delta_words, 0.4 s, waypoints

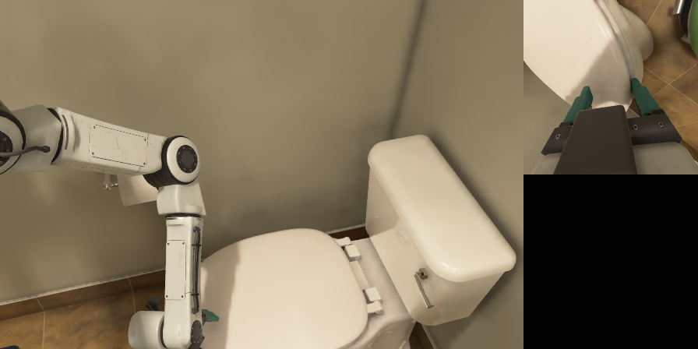R -146 1111 569, 34 84 42, -53 54 -65, 73. Camera 1562, 0 71 70, 100 1 0

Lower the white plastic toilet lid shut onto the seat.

R left 2 down 1 near 3 tipaway 0 close 1
